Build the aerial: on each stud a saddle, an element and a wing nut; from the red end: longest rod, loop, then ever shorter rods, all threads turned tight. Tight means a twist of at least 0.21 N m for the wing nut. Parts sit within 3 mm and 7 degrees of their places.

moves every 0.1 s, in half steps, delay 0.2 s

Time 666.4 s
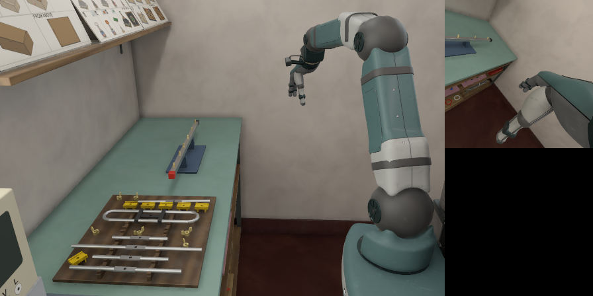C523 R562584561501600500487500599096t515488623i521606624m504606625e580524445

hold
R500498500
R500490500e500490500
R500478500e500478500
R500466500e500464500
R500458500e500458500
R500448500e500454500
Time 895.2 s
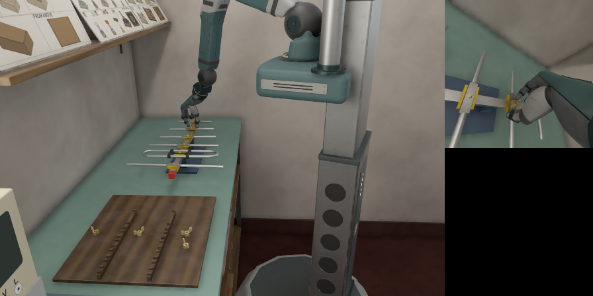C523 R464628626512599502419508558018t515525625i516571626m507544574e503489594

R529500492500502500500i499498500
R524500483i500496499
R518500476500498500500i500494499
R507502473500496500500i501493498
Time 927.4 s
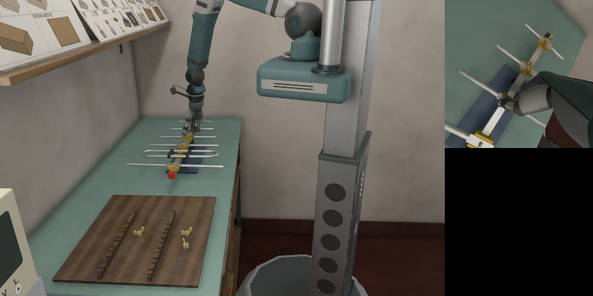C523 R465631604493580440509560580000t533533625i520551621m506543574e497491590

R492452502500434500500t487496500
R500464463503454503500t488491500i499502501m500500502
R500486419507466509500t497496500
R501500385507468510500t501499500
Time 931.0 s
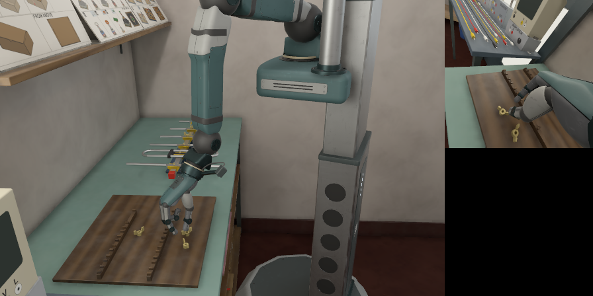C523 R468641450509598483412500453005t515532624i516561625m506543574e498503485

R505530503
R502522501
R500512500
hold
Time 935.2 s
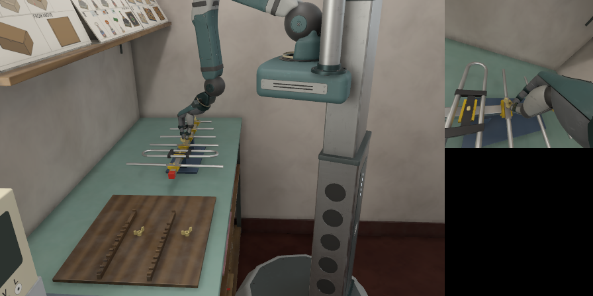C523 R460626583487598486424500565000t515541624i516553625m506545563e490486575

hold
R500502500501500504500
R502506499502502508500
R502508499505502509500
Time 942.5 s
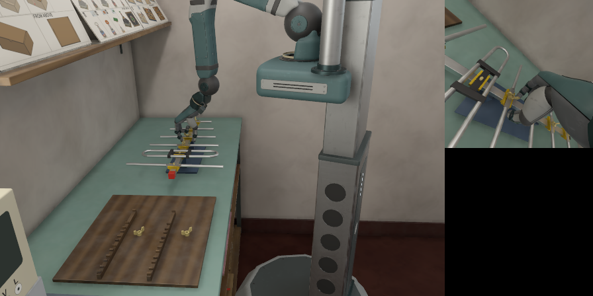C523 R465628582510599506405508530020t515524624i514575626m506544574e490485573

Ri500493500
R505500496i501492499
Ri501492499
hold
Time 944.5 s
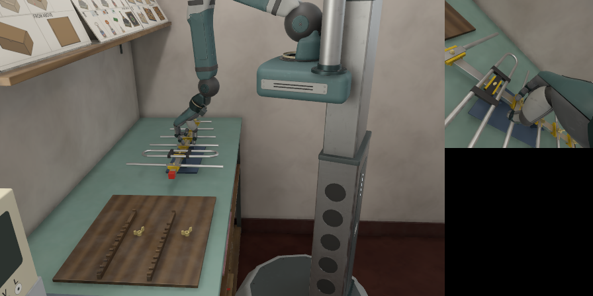C523 R461628576511599506403509523016t515524624i516566625m506544574e488485568

R499500527500506500500i499504501
R510500526500506500500
R519500522500508500500
R525500514
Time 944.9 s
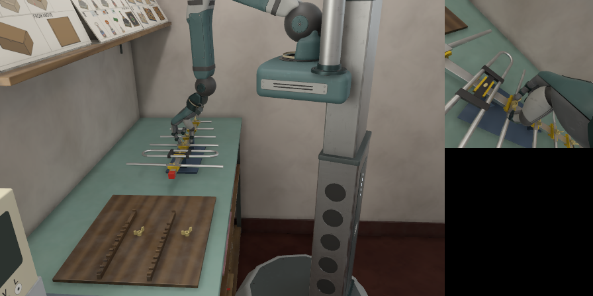C523 R460628580511599506404509527018t515524624i516571626m506544574e489485571

R529500506500504500500i499499499
R529502498i499497499
R526502490
R520500482500498500500i500494499
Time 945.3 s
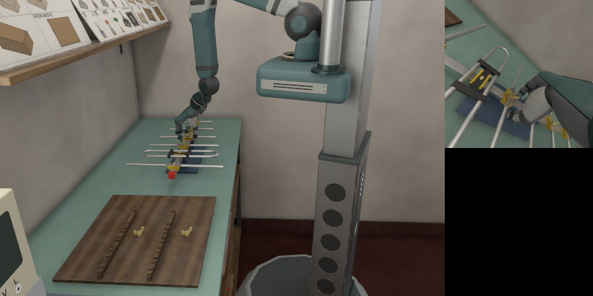C523 R464628582510599506405508530020t515524624i515575626m506544574e490485573

R514500475500494500500i500493499
R504500472500492500500
R496500472500492500500i501493499
R487500475499492498500i501493499
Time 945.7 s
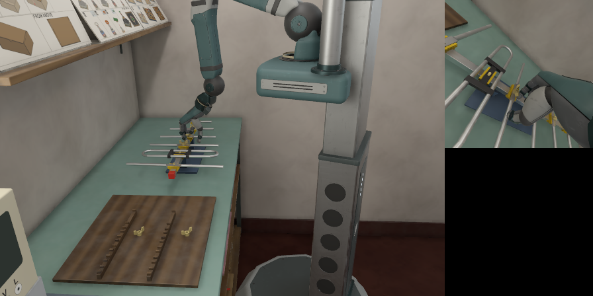C523 R468628579510599506404508528019t515524624i514573626m506544574e489485571

R478502481499494498500i501495499
R470502490500496500500
R470502498i500502500
R474500510i500504501
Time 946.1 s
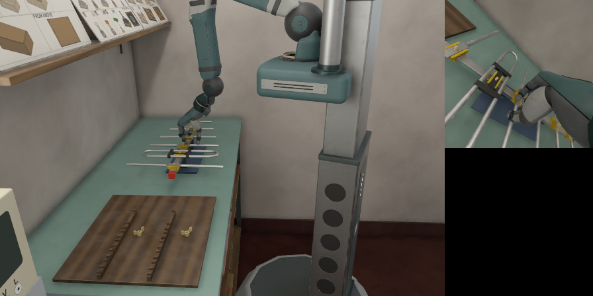C523 R465628575510599506403509524015t515524624i515564624m506544574e488485568

R478500517500502500500i500505501
R484500523500504500500i500506501
R493502527500506500500i499507501
R503500526500506500500i499507501
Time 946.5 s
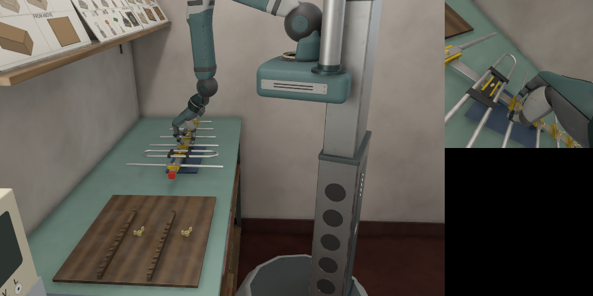C523 R460629578510599506404508525015t515524624i516565624m506544574e488486569

R513500525500506500500
R522500519500506500500i499504501
R526500511500506500500i499501501
R527500501
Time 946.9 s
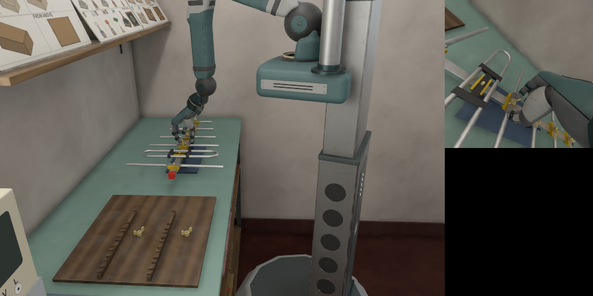C523 R461629582510599506404508528019t515524624i516572625m506544574e489486572

R526498497i499496500
R516486498i500494499
R501478504496502495500i500492499
R486478510488506479500i501491498
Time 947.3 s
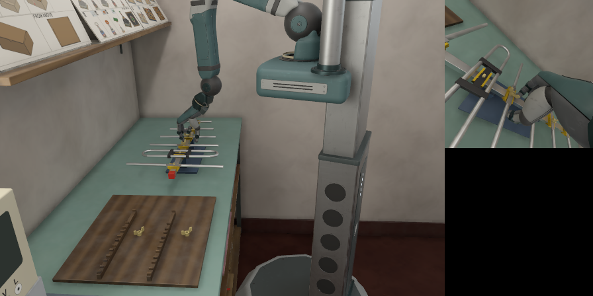C523 R466628582510599506405508530021t515524624i514576627m506544574e490484573

R473484514477510461500i501492498
R463494515471512448500i501495499
R460500513470512444500i500500501
R468502511476512451500i500502501
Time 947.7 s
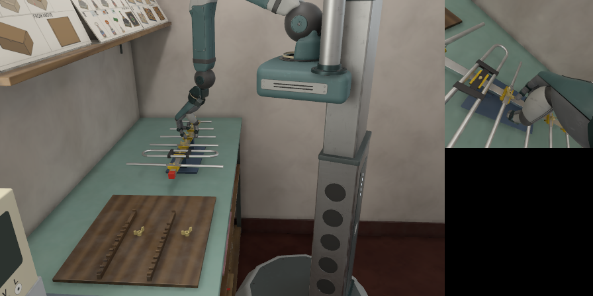C523 R462625584533594491412534533016t515524624i515567624m506544574e493480572

R477500508481510464500
R490500503491504482500
hold
R500500500500500500500
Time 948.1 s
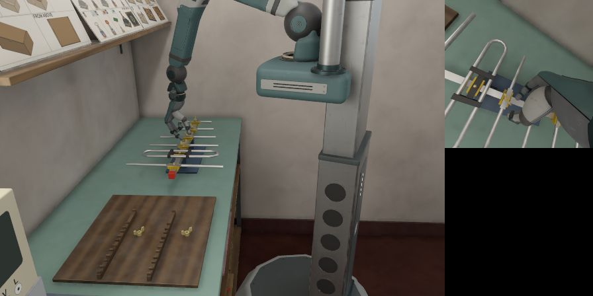C523 R458624585554581476426559532017t515524624i515569626m506544574e490487574

R500500500
Rt511509501i505492500
Rt516511500i505480494
Rt516509500i504480494
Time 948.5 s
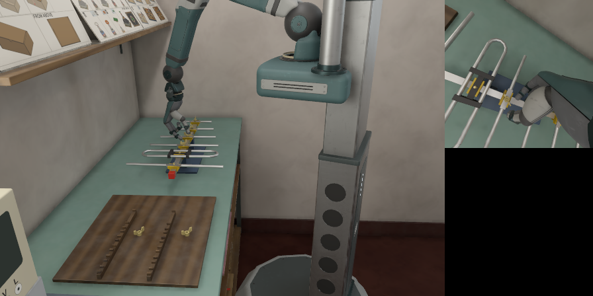C523 R458624585555580476427560532017t515524624i516569626m506544574e489487574

Rt514504499i501482492
Rt512501499i500490495
Rt511500498
Rt508500498
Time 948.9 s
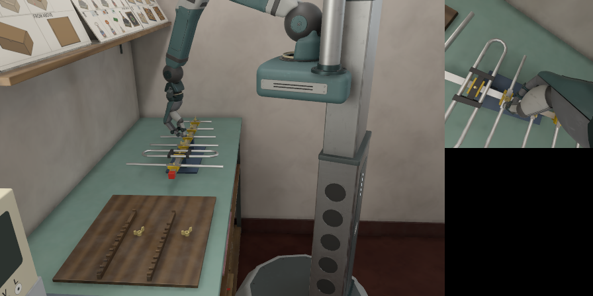C523 R458624585555580476426560532000t537534624i521543617m506544574e489487574

hold
hold
Rt501500500
hold
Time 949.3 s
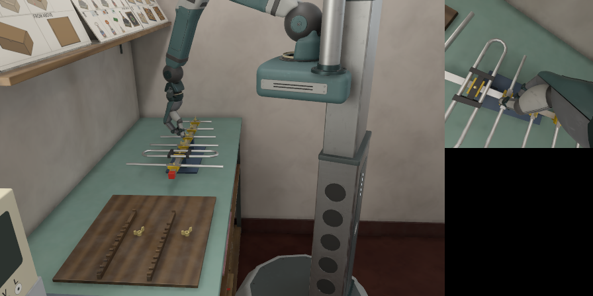C523 R458624585555580476426560532000t545534622i520542616m506544574e489487574

hold
R498510501500488500500
R496522501500478500500
R496530499500476500500
R496530499500480500500
R498524501500488500500
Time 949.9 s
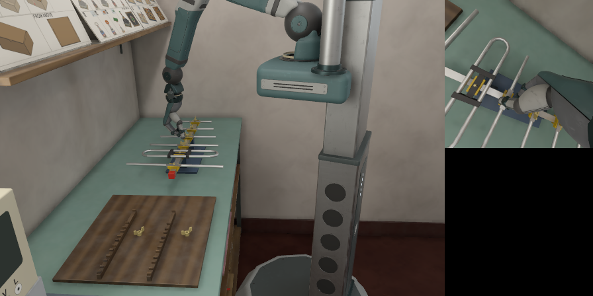C523 R458627585557580482424560525000t546534622i520542616m506544574e488490574

R501516502500502500500
R507510504500538500500
R516504506500576500500
R520500505500598500500t499502499
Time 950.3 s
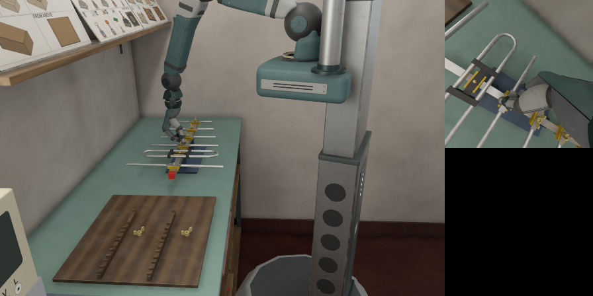C523 R458632585557580480425560527000t546533623i520542616m506544574e487494575

R523500502500604500500t501505497
R522502496500602500500t500507497i499498499
R521500492500602500500t500510496
R520500490500602500500t501511497i500498499
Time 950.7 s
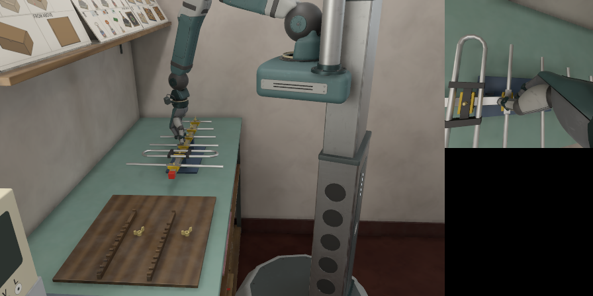C523 R461632584530580448460560569000t546533622i520542616m506544574e490491578

R519500486500604500500t500512497
R514500484500602500500
R510500483499600498500
R505502482499592498500t498502501i500498499
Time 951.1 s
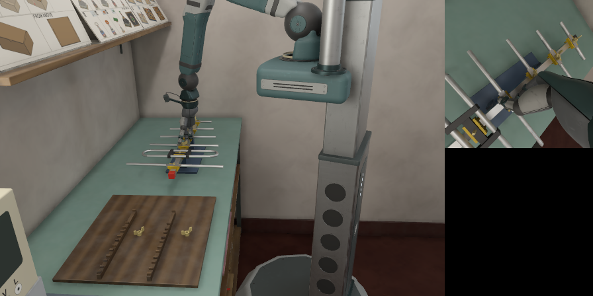C523 R463632582493580440509560580000t547533622i520543617m506544574e491488577

R501502483499580498500t496504500i499496498
R498502486500564500500t500509498i499494497
R498502486500548500500t500517495i500492496
R497502490500528500500t499523493i500490496
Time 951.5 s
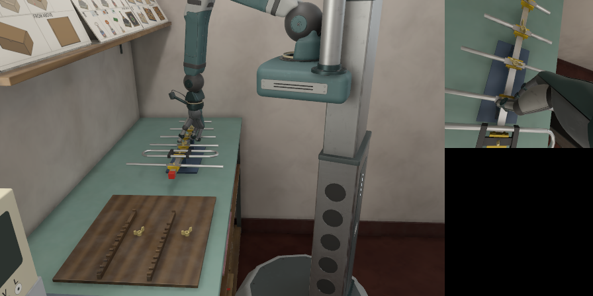C523 R463632580460580455553560560002t544527624i519544617m506544574e490486574

R495502495499512498500t498527491i498488494
hold
hold
R494494510500454500500t501505499i500498498
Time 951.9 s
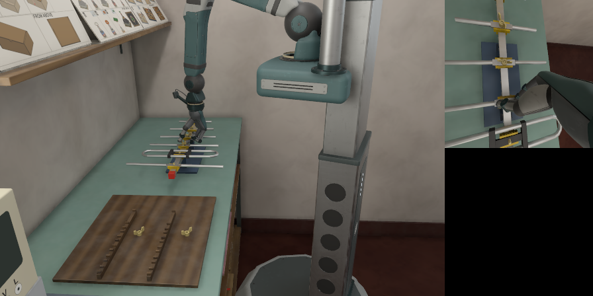C523 R463631579453580462563560549000t545528623i520543618m506544574e489486573

R493482519501412502500t500501500i500499499
R493460519501410502500t499497501i500501500
R496446507501434502500t499493501i500503501
R498452469504448505500t486484501i500521506
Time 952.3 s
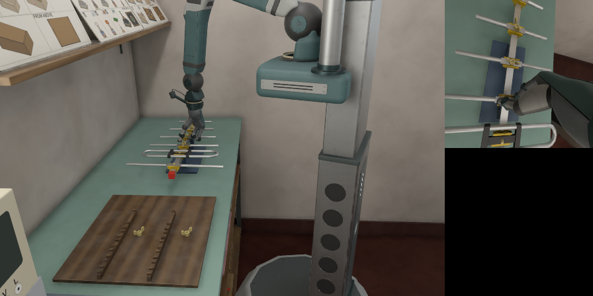C523 R463629580470580448540560569000t546531622i521543617m506544574e492484575

R501468431505448509500t479488502i499524507
R504484397508440512500t482493501i497521505
R506490380509432516500t484500500i497513502
R505494372509426518500t489501500i496507501
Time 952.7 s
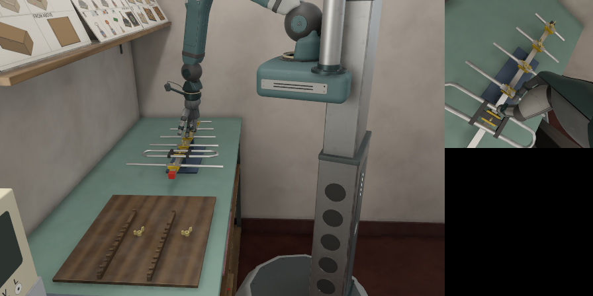C523 R464620569492581442501558581023t527517625i520567625m506544574e493476567

R504496368509424518500i496504500
R504498366510424520500t496501500
R505500363510422520500
R507500363510422520500
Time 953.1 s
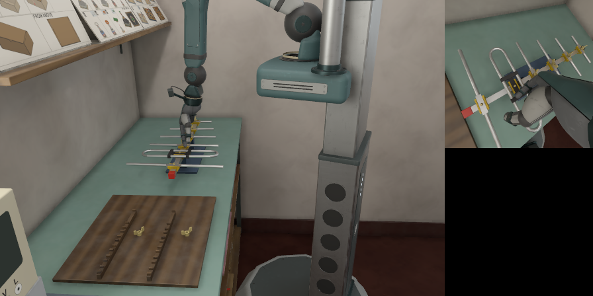C523 R465620546509585447457551575026t517518625i516574625m506544574e490474549

R507498361510422520500
R508498359508422523500
R510500358508424523500
R512500357508426523500
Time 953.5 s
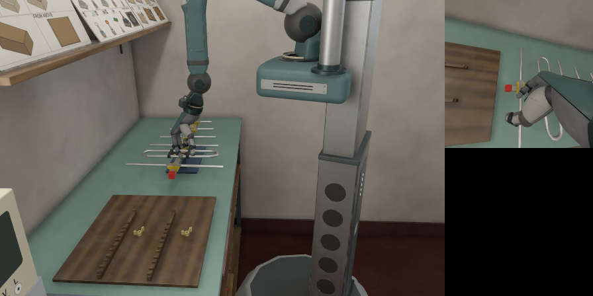C523 R467620517522591466414535537025t515519625i515574625m506544574e489475529

R512500357507426525500
R512504359508428527500
R515510361508430527500
R515520363506434527500
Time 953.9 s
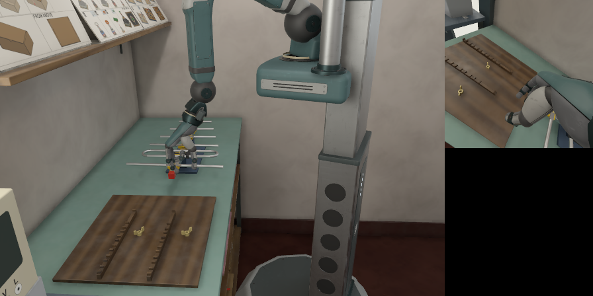C523 R468620491520597484402518489025t515519625i515574625m506544574e494477510

R516532371505440526500
R514550394504452522500
R511564422502466516500
R508562456499482511500
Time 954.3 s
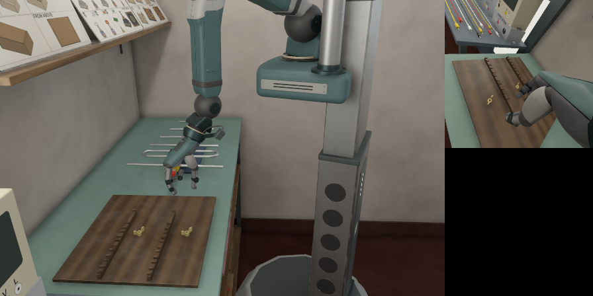C523 R470625469508600494412505452025t515519625i515574625m506544574e498486494

R505548480
R503528495
hold
R502502499500500500500
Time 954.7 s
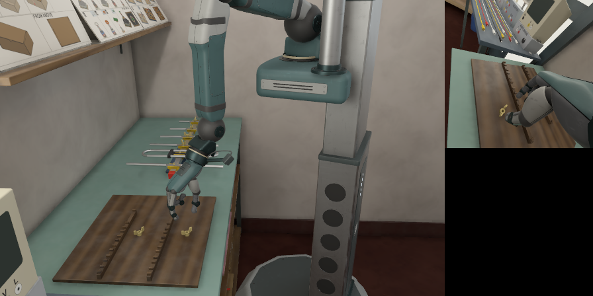C523 R470636461503600496418500442025t515519625i515574625m506544574e497496489

hold
R500500500
R500508500
R500520500
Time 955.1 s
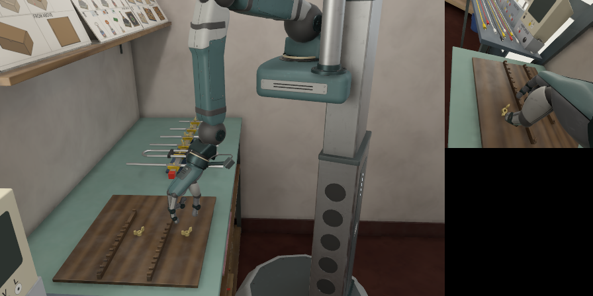C523 R471637461503600496418500442025t515519625i515574625m506544574e497497488

R500534500
R500540500
R500538500
R500530500
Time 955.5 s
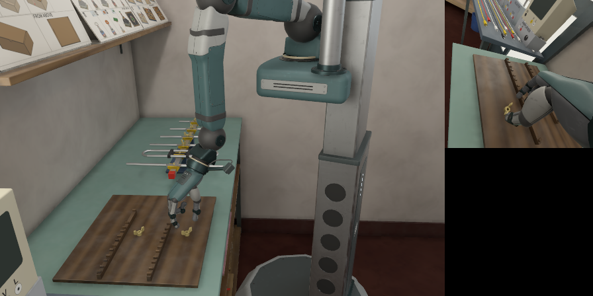C523 R471643461503600496418500442025t515519625i515574625m506544574e496502487

R500520500
R500512500
hold
hold
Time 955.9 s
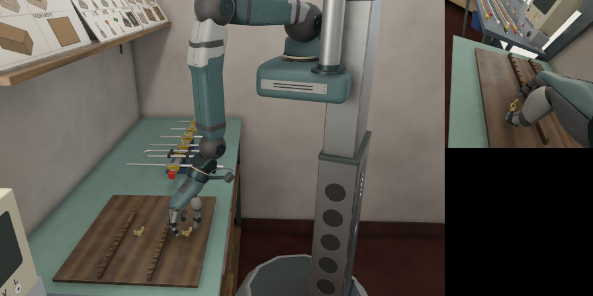C523 R471647461503600496418500442025t515519625i515574625m506544574e495507487

hold
Rt500506499i500496500
hold
Rt500505500i500496500
Rt500503500i500496500
Rt500503500i500496500
